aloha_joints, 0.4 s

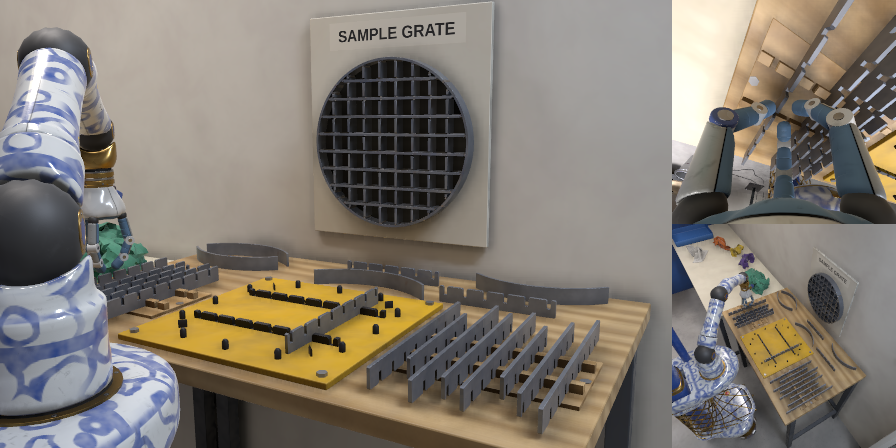R joints -46 51 -2 64 2 65 133, 479 416 59, 0 -1 -100, 1 -100 1, 22, tips 0 -20 147, 17 10 147, -16 9 146. Torso joints 517. Base. Camera -335 -613 354, 84 52 -18, 53 -85 -2
[-0.803, 0.883, -0.038, 1.122, 0.029, 1.143, 2.329, 0.16, 0.000, -0.020, 0.147, 0.017, 0.010, 0.147, -0.016, 0.009, 0.146, 0.517, 0.000, 0.000, 0.000]

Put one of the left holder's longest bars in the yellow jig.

[-0.801, 0.897, -0.038, 1.133, 0.031, 1.114, 2.326, 0.09, 0.000, -0.014, 0.147, 0.012, 0.007, 0.147, -0.012, 0.007, 0.146, 0.517, 0.000, 0.000, 0.000]
